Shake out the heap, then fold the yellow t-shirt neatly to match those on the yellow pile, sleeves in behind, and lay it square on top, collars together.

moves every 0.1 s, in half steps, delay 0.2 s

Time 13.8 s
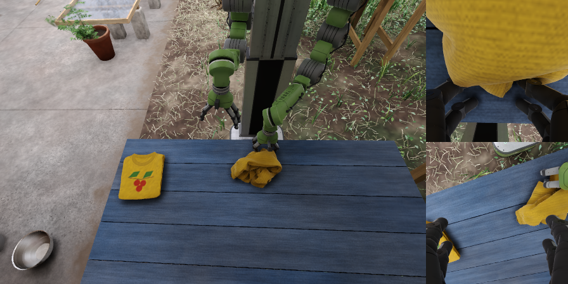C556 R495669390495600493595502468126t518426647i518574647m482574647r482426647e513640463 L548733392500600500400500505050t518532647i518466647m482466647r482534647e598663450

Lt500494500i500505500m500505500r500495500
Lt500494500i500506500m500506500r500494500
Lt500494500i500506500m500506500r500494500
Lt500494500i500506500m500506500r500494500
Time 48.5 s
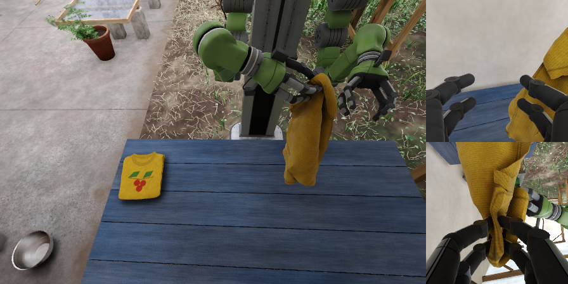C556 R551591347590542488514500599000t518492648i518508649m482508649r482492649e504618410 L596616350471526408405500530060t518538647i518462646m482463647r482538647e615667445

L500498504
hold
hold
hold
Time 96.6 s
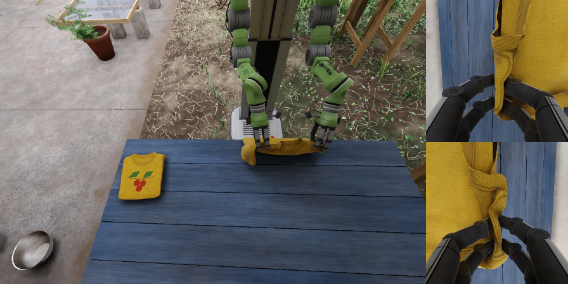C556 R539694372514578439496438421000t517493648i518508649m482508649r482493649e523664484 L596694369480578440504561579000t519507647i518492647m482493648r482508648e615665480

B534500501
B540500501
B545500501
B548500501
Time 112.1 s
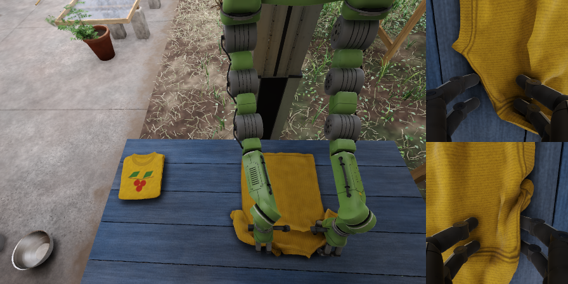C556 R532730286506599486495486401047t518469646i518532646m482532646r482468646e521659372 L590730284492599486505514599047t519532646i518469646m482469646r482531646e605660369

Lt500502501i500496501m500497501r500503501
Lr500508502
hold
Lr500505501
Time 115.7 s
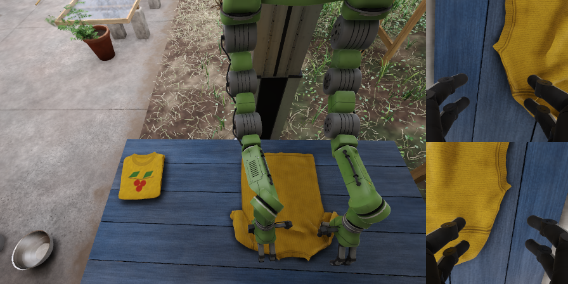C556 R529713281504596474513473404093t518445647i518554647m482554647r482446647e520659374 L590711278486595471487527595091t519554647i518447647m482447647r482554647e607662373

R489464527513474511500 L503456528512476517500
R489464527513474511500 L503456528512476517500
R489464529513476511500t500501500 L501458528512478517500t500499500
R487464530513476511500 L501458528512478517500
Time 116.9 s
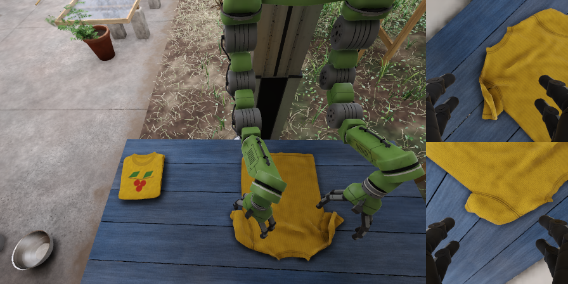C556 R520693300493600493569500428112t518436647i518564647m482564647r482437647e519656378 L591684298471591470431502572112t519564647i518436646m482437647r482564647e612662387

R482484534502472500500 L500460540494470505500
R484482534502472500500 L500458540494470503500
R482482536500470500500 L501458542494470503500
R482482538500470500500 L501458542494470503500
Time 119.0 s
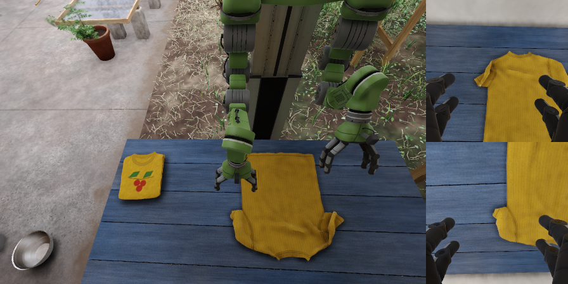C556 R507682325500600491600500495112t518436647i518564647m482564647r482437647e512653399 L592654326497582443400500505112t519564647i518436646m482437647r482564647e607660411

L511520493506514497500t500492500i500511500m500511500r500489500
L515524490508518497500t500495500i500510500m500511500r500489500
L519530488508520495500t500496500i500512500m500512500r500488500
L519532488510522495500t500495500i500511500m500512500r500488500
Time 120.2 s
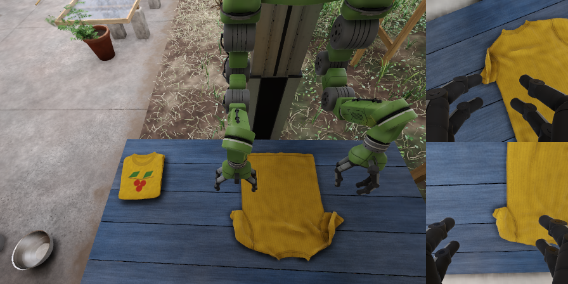C556 R507682325500600491600500494112t518436647i518564647m482564647r482437647e512653400 L602673317485592464412504547041t519533647i518476647m482476647r482524647e613660402

L519532486510522495500t500488500i500506500m500506500r500494500
L519532488510522495500t500488500m500504500r500496500e509504469
L517532488510524495500t500494498i500513496m500512496r500488496
L519532486510524495500t500498500i500502500m500502500r500498500
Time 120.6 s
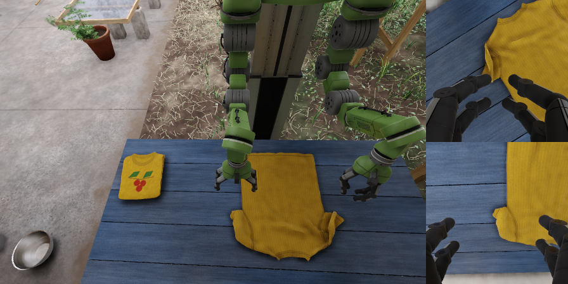C556 R507681325500600491600500494112t518436647i518564647m482564647r482437647e512653400 L606681314483595473422503562017t519518647i518486647m482485647r482514647e615660397

L519530486508522495500t500497499i500504498m500504498r500496498
L517534488507522493500t500498501i500496501m500496501r500504501
L515534488507522493500m500497501r500503501
Re500486502 L513532491505522493500
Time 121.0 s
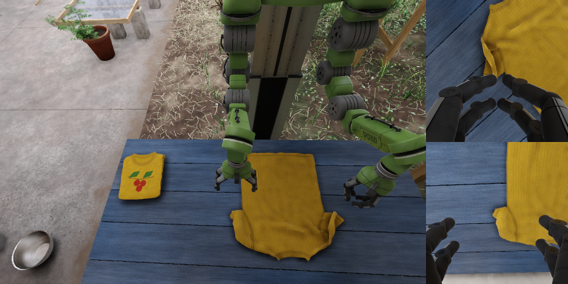C556 R507682325499600491600500494112t518436647i518564647m482564647r482437647e512653400 L610688311482597483434501575005t519513646i518491646m482491645r482509645e616660391

L509532493503524494500i500498501
L508534495501524494500
L508536495501524492500
L507534493501524492500e498518486
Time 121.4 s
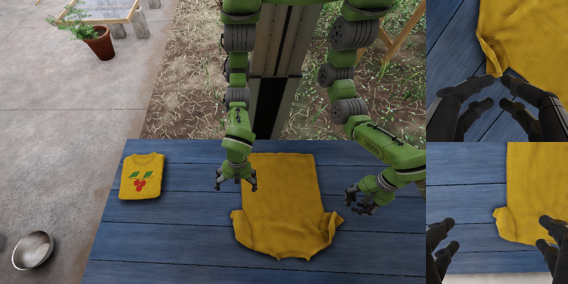C556 R507681325499600491600500494112t518436647i518564647m482564647r482437647e512652400 L613696309485598491449500586007t519512647i518489646m482488647r482512647e617661387

Re500500496 L508534495501524492500e498520484
L508534495501524492500
L508532495501524494500
L508534495501524494500
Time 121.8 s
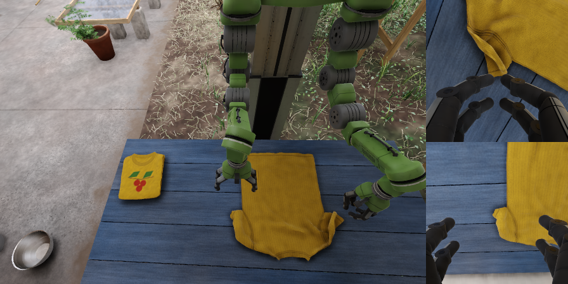C556 R507682325500600491600500494112t518436647i518564647m482564647r482437647e512652400 L615705307490599494466502594008t519512647i518488647m482488647r482512647e617665384

L508534495501524492500
L507534493501524492500
L508534495501524492500
L508532495501522494500
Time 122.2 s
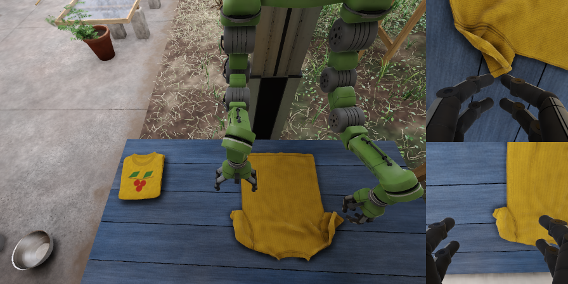C556 R507681325499600491600500494112t518436647i518564647m482564647r482437647e512652400 L616713305494600498484501599008t519512647i518488647m482488647r482512647e616667382

L506528495501520494500
L506522497501516494500
L504516500500512496500
L502508502500508498500
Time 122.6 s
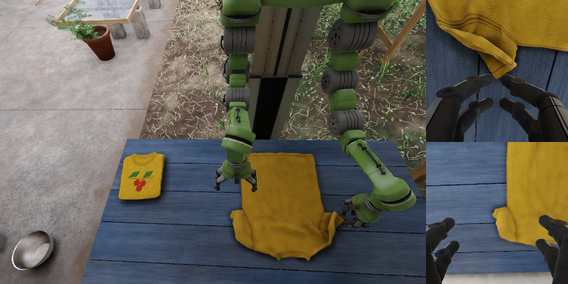C556 R507682325499600491600500494112t518436647i518564647m482564647r482437647e512652400 L618720304499600500501500600008t519512647i518488647m482488647r482512647e616669380

L500502502
hold
L500498502
hold
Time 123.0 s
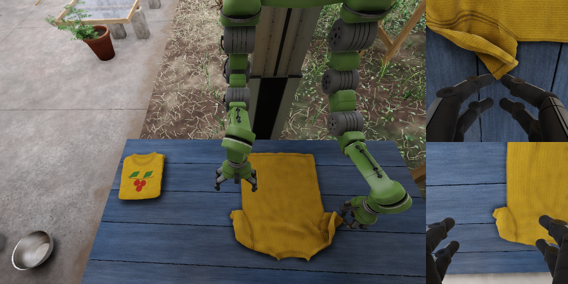C556 R507681325500600491600500494112t518436647i518564647m482564647r482437647e512652400 L618722303500600500506500600008t519512647i518488647m482488647r482512647e616669380

L500500502
L500504502
L500512502
L498518502
L498524502
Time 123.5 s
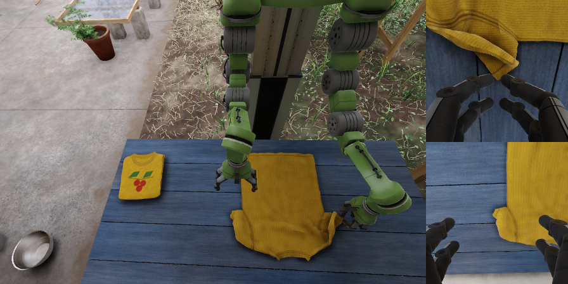C556 R507681325500600491600500494112t518436647i518564647m482564647r482437647e512652400 L619723303500600500505500600008t519512647i518488647m482488647r482512647e616669380

L498526502
L498528504
L496524504
L498520502
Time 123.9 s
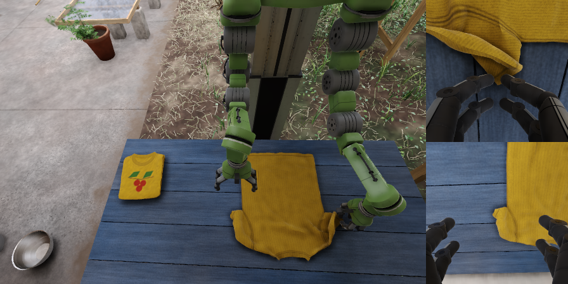C556 R507682325500600491600500494112t518436647i518564647m482564647r482437647e512652400 L618729303500600500505499600008t519512647i518488647m482488647r482512647e615671380

L498514502
L500506502
hold
L500504502
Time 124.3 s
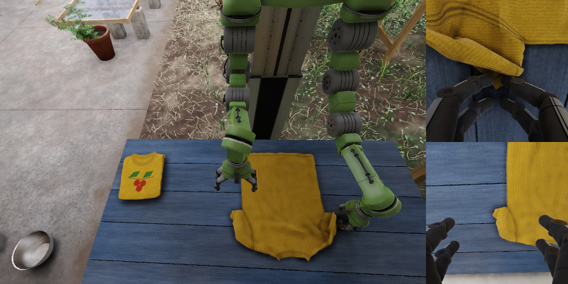C556 R507681325500600491600500494112t518436647i518564647m482564647r482437647e512652400 L618732303500600500505500600007t519511646i518488647m482488647r482512647e615671381

hold
Li500499500
L500504502500498500500
L502504500t499501500
L506504497500496500500
L510504497500494500500
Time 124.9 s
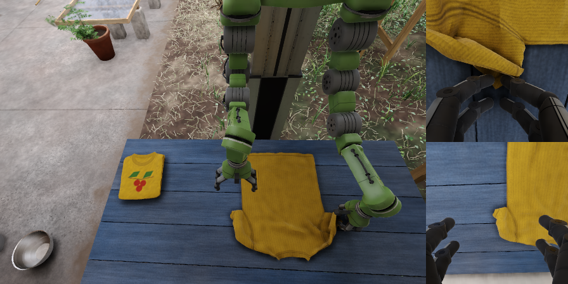C556 R507681325500600491600500494112t518436647i518564647m482564647r482437647e512652400 L618732303500600500505500600007t519512646i518489646m482488647r482512647e615671380

L511504495500492500500t500501501
L513502493500490498500
L513502493500490498500i500499500
L513504493500492500500
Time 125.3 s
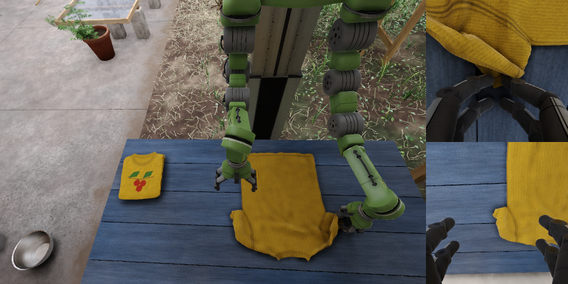C556 R507681325500600491600500494112t518436647i518564647m482564647r482437647e512652400 L620732301500600500499500600008t518512646i518488646m482488647r482512647e616670378

L515504490498492500500
L515504490498490498500
L513504493500490498500
L513504491500490500500i500501500
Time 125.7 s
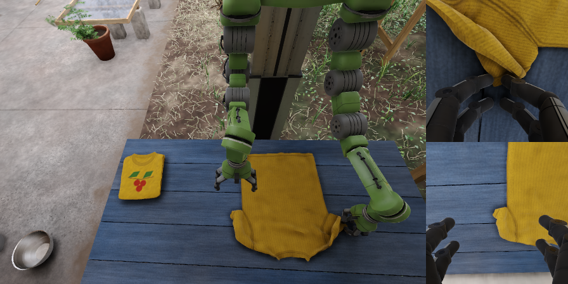C556 R507681325500600491600500494112t518436647i518564647m482564647r482437647e512652400 L623732299500600500493500600009t518512647i518488646m482488647r482512647e618668376

L513504489500488500500
L511504489500488498500
L511504489500488498500
L511504489500488500500
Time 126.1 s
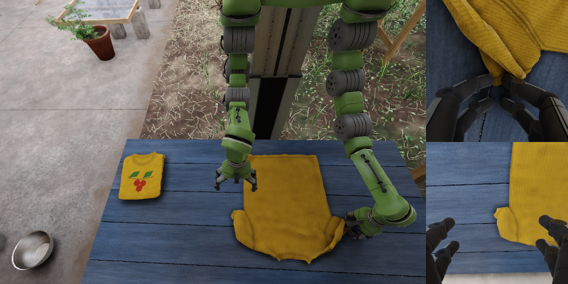C556 R507681325500600491600500494112t518436647i518564647m482564647r482437647e512652400 L625732296500600500484500599008t518512647i518488646m482488647r482512647e619665373

L511504489500490500500
L509504491500490498500
L507504493498492498500
L506504497498494500500t500499500
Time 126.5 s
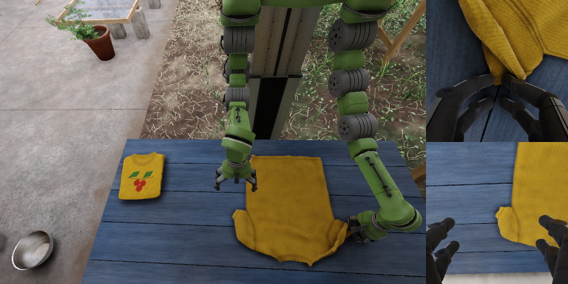C556 R507681325500600491600500494112t518436647i518564647m482564647r482437647e512652400 L627732293500600501477499597008t518513647i518488646m482488647r482512647e620661369

L504504500500496500500
hold
hold
hold
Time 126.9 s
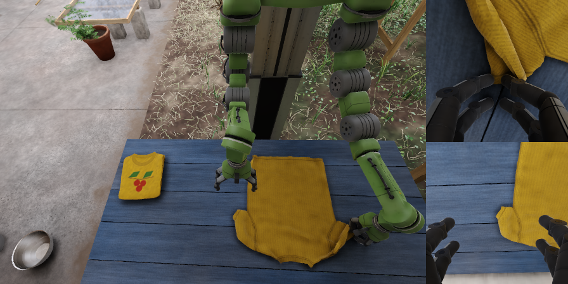C556 R507681325500600491600500494112t518436647i518564647m482564647r482437647e512652400 L628732292499600500474500597008t518512647i518488646m482488647r482512647e620660368

L502490504500498498500t500502501i500497500m500497500r500503500
L505474506500496498500t500509501i500491500m500491500r500509500
L505454506500492500500t500516500i500486500m500486500r500514500
L505438506498490500500t500518499i500482500m500483500r500518500
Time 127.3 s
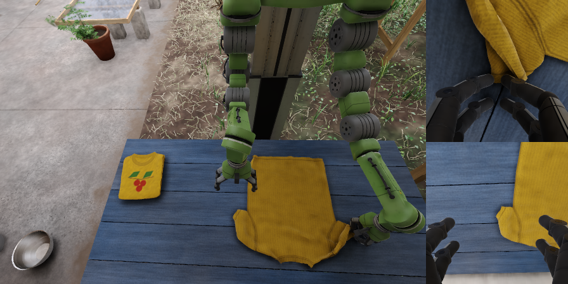C556 R507682325500600491600500494112t518436647i518564647m482564647r482437647e512652400 L628730292500600500473500596012t518514647i518486646m482486647r482514647e620660369

L499436510496486502500t500517499i500481500m500481500r500519500
L494442515496482504500t500517500i500481500m500481500r500519500
L488450515494480505500t500517500i500481500m500481500r500519500
L484458516493480507500t500518500i500481500m500481500r500519500
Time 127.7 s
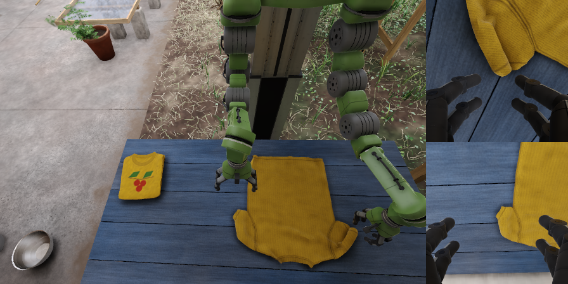C556 R507681325500600491600500494112t518436647i518564647m482564647r482437647e512652400 L628717293498600498463502593054t518536647i518465647m482465647r482535647e621660372

L482462518491478507500t500518500i500480500m500481500r500520500
L482460518491478507500t500516500i500482500m500482500r500518500
L480460518491478507500t500513500
L482460518493478507500
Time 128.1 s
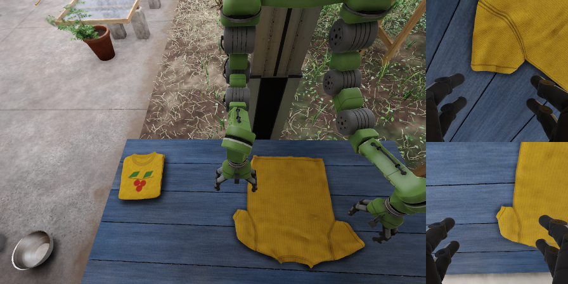C556 R507682325500600491600500494112t518436647i518564647m482564647r482437647e512652400 L625708297495599490448506585099t518558647i518443647m482443647r482558647e620662378

L482460518493480507500
L482460516491480507500t500500499
L482462518491478507500t500499500
L482460518493478509500
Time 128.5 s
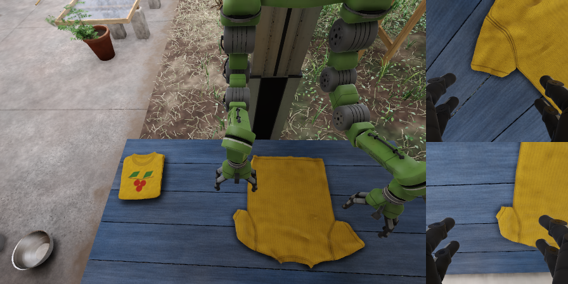C556 R507682325500600491600500494112t518436647i518564647m482564647r482437647e512652400 L620699300492598482434509575112t518565647i518437647m482437647r482563647e618663384

L482460518493478509500
L482460518491478507500
L482460518491480507500
L482460516491480507500
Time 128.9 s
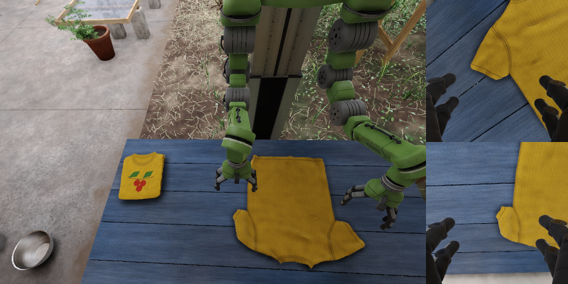C556 R507681325500600491600500494112t518436647i518564647m482564647r482437647e512652400 L616690303490596473422509562112t518564647i518437647m482437647r482563647e617663390

L482462516491478507500
L482460518493478507500
L482460518493480507500
L482460518491480507500
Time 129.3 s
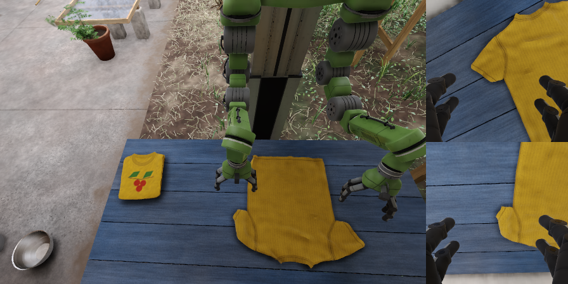C556 R507682325500600491600500494112t518436647i518564647m482564647r482437647e512652400 L612682306490593465412508548112t518564647i518437647m482437647r482563647e615662395

L482460518491478507500
L482460518491478507500
L482460516491478507500
L482462516491478507500
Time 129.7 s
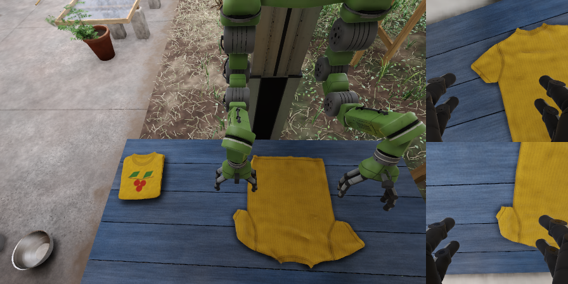C556 R507681325500600491600500494112t518436647i518564647m482564647r482437647e512652400 L608673310492590457405506532112t518564647i518437647m482437647r482563647e614661400

L482462518491480507500
L482462518493480507500
L484464516492480505500
L485468514492484505500
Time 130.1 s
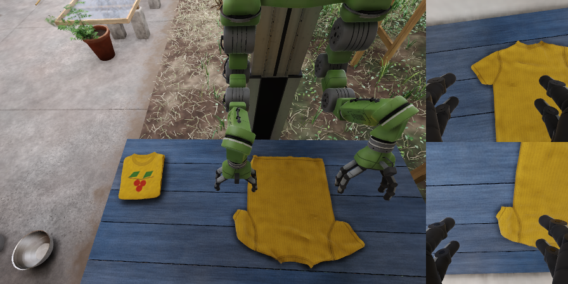C556 R507682325500600491600500494112t518436647i518564647m482564647r482437647e512652400 L604665313494586450401503516112t518564647i518437647m482437647r482563647e612660404

L489478511494488505500
L493484509496492502500
L496492504
hold
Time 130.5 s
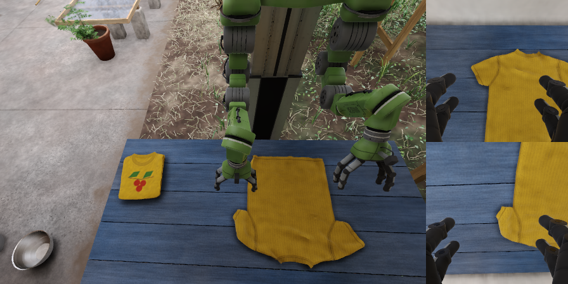C556 R507682325500600491600500494112t518436647i518564647m482564647r482437647e512652400 L602659315497584446400500506112t518564647i518437647m482437647r482563647e610659406

hold
hold
L500498504
L500500504
R500506502e500508496 L500508502e500508498
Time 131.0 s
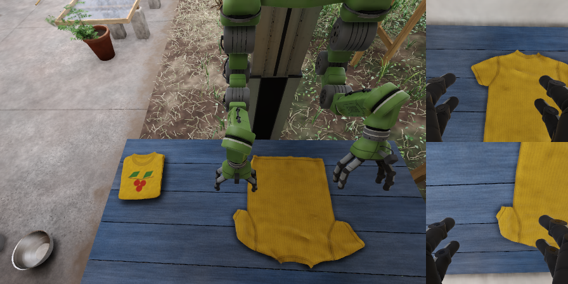C556 R507682325500600491600500494112t518436647i518564647m482564647r482437647e512652400 L602659315497584446400500506112t518564647i518437647m482437647r482563647e610659406

R500522502e500524496 L500522502e500522498
R500538502e500538498 L500536502e500538498
R500548502e500546498 L500548502e500546500
R500552502e500550498 L500552502e500550502
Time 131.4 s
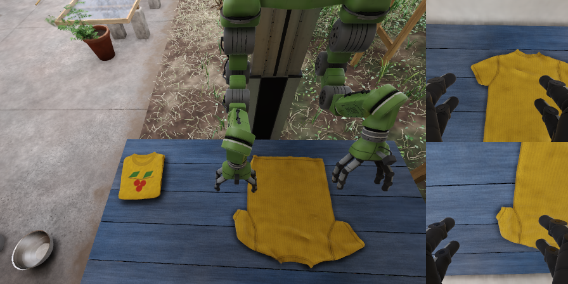C556 R507685325500600491600500494112t518436647i518564647m482564647r482437647e512657400 L602663315497584446400500506112t518564647i518437647m482437647r482563647e610664406

R500548502e500550498 L500550502e500548500
R500544502e500546498 L500544502e500546498
R500540502e500542498 L500538502e500542496
R500538502e500538498 L500536502e500538496
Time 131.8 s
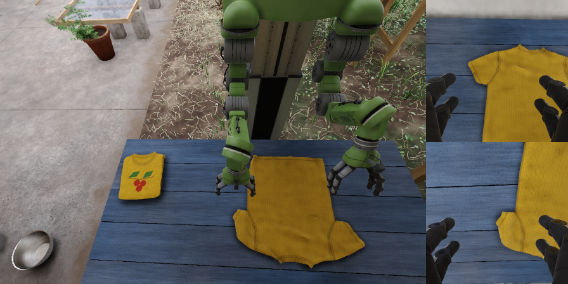C556 R507697325500600491600500494112t518436647i518564647m482564647r482437647e512668400 L602674315497584446400500506112t518564647i518437647m482437647r482563647e610674406

R500528502e500532496 L500528502e500532496
R500514504e500518496 L500512502e499520494
hold
R500498502
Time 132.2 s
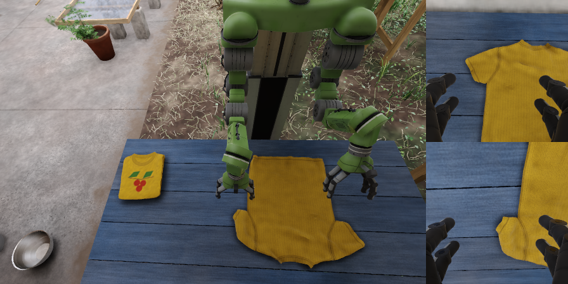C556 R507704325500600491600500494112t518436647i518564647m482564647r482437647e512674400 L602682315497584446400500506112t518564647i518437647m482437647r482563647e610681405

R500498502 L500500504
hold
Lt500498500i500501500
L502504498502498502500t500493500i500506500m500506500r500494500
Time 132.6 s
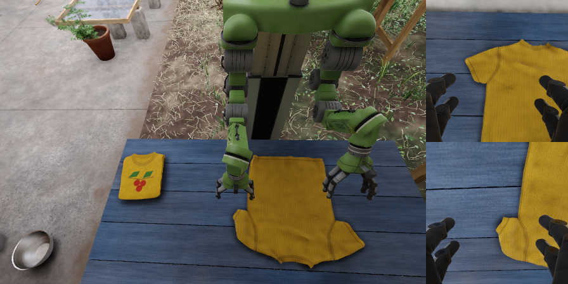C556 R507704325500600491600500494112t518436647i518564647m482564647r482437647e512674400 L602681315497584446400500506112t518564647i518437647m482437647r482563647e610681405

L505506493504496502500t500488500i500511500m500511500r500489500
L511512489506496499500i500511500
L512516485508494501500t500492500i500511500m500510500r500490500
L514520478510492501500i500511500m500510500r500490500
